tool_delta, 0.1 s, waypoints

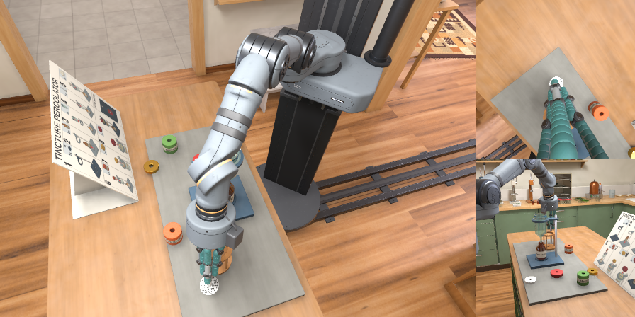R -27 756 252, -3 95 -31, -90 -15 -40, 15. Camera 1723, 4 78 62, 100 -6 0

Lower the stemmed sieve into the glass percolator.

R504502486500500500495
